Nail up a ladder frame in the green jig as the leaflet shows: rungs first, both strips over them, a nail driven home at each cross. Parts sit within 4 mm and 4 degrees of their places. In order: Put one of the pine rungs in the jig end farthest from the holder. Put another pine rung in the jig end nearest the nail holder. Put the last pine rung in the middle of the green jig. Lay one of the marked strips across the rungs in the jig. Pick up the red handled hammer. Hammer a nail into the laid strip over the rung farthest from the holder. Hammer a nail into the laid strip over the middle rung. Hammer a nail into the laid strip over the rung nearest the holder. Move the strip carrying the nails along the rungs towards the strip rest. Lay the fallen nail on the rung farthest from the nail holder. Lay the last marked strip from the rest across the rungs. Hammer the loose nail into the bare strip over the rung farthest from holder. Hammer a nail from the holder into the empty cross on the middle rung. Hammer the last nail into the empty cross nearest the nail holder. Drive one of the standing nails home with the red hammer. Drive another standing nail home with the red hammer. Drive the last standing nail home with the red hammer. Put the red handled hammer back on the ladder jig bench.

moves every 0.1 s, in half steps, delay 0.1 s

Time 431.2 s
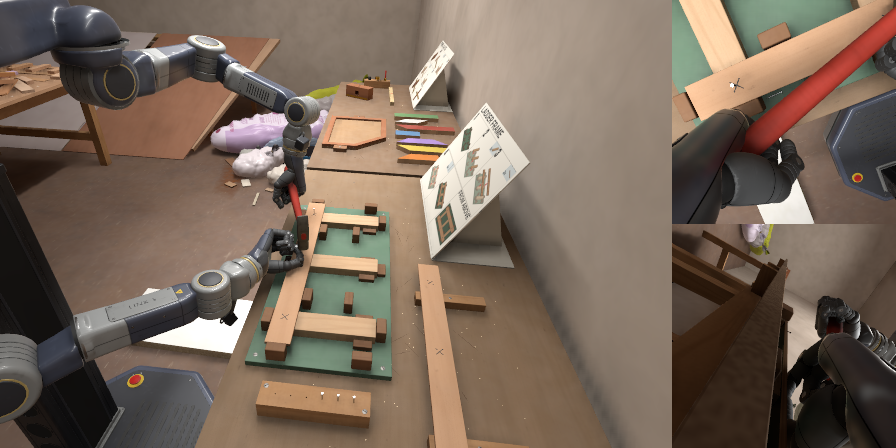C533 R486634422592517535466491594000t517540606i519551608m506544567r490541560l479540554e388622332 L461628463425563481437423494000t535435602i520458563m505460564r490463560l478466558e418551511

L546308475439528492500e503474500
L518404487466516492500e503494500
L501480496
L499496499
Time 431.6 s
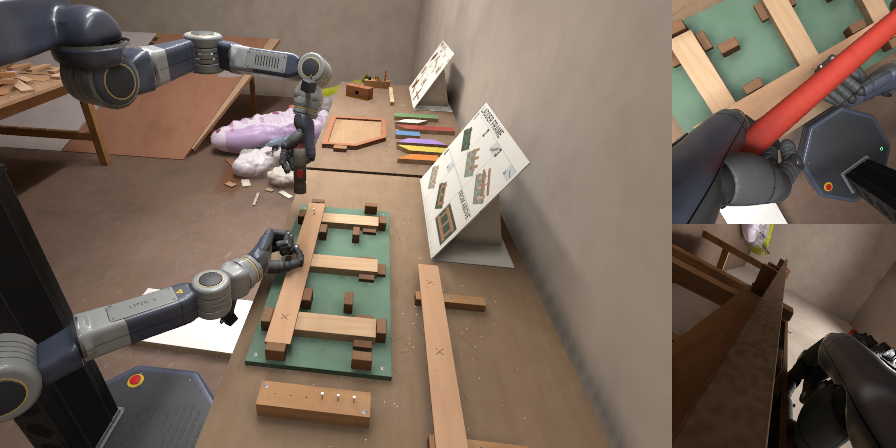C533 R486634422592517535466491594000t517540606i519551608m506544567r490541560l479540554e388622332 L468600459424559474435428526000t535435602i521458564m506460564r490463560l478466557e418547511

L499500499497498500500
L476590510528484502500
L441714527569466505500m499499498e497532500
L462622516538482503500e500512500
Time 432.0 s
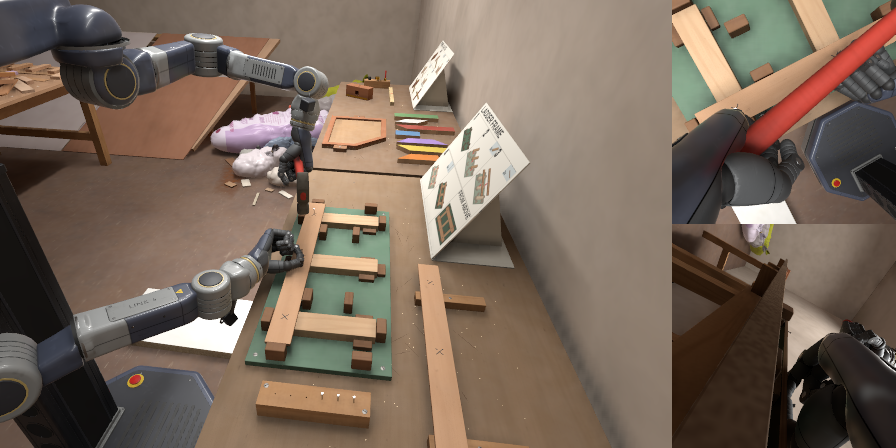C533 R486634422592517535466492594000t517540607i519551608m506544567r490541560l479540554e388622332 L465615462424562477436424507000t535435602i521458564m506460564r490463560l478466557e418549511

L529384484462518494500l499494490e497482503
L528392485466516492500m500499498e494484503
L468602511531486499500i500500496e497518500
L461622515535482503500l500493490e500520500
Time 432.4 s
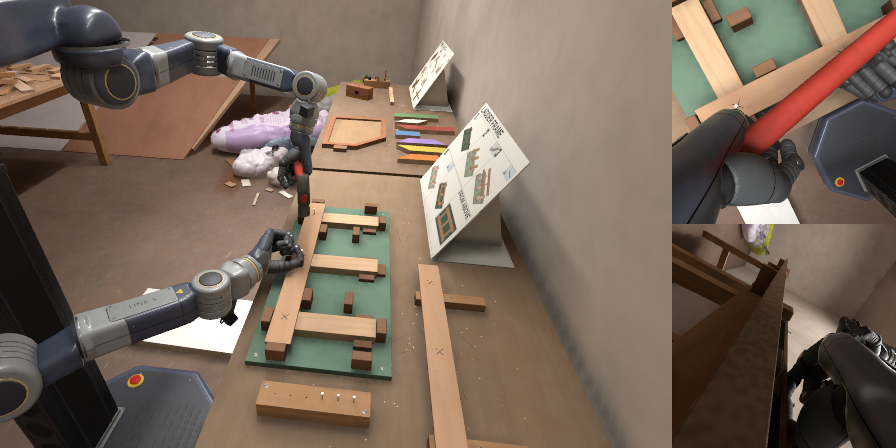C533 R486633422592517535466491594000t517540607i519551608m506544567r490541560l479540554e388622332 L465616462425562478435424506000t535435602i521458564m505460564r490463560l477466557e418548511

L521410487469514495500e497486503
L552302475439530492500e501476501
L531368479456520491500e503486497
L504462493r499493492
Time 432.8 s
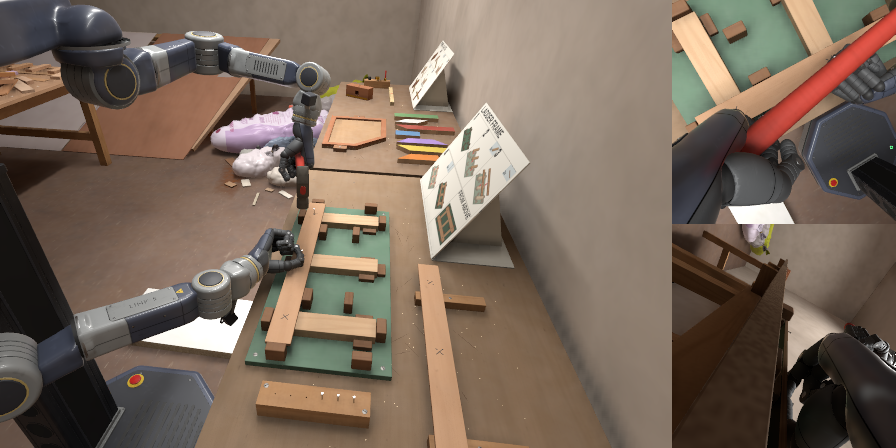C533 R486633422592517535466492594000t517540607i519551608m506544567r490541560l479540554e388622332 L468602460424559474436427522000t535435602i521458563m505460564r490463560l478466557e419547511

hold
Li500499497m501499498
hold
hold
R496498499t500501499i500499499
